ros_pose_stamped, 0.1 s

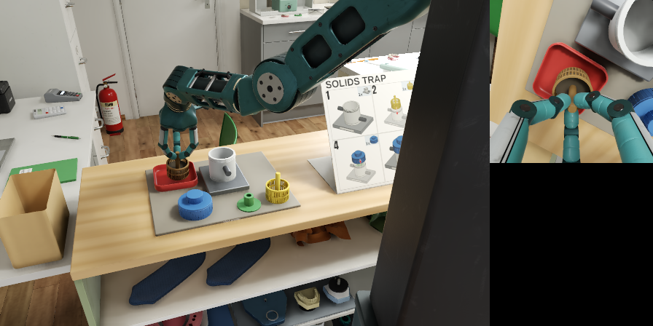R 475 452 961, 13 14 -98, -96 -25 -16, 6, tips 0 -10 152, 11 6 152, -11 6 153. Camera -411 241 1442, 86 3 -50, 3 -100 -2
pose: {position: {x: 0.4749, y: 0.4525, z: 0.9613}, orientation: {x: -0.789, y: 0.607, z: -0.006, w: 0.096}}
gripper: {position: 0.0064}
thumb: {thumb_x: 0.0000, thumb_y: -0.0099, thumb_z: 0.1524}
index: {index_x: 0.0105, index_y: 0.0061, index_z: 0.1520}
middle: {middle_x: -0.0108, middle_y: 0.0062, middle_z: 0.1529}

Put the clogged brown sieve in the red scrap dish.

pose: {position: {x: 0.4755, y: 0.4535, z: 0.9512}, orientation: {x: -0.789, y: 0.607, z: -0.006, w: 0.097}}
gripper: {position: 0.0000}
thumb: {thumb_x: 0.0000, thumb_y: 0.0018, thumb_z: 0.1467}
index: {index_x: -0.0022, index_y: -0.0018, index_z: 0.1442}
middle: {middle_x: 0.0042, middle_y: -0.0027, middle_z: 0.1440}
